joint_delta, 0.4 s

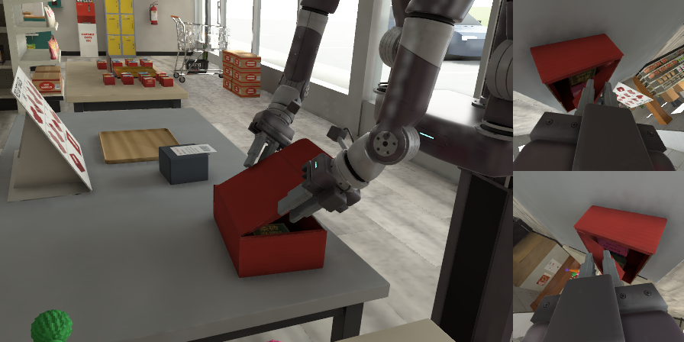R joints 7 7 72 89 119 39 -41, 451 -115 126, 53 49 -69, -80 3 -60, 19. L joints 10 10 68 91 117 41 -42, 450 127 126, 53 -49 -69, 80 3 60, 19. Torso joints 759. Base. Camera 716 832 472, -26 -90 -34, -96 26 4

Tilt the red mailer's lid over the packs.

R497498536486543514461497 L498499536488545513459496 B500500500
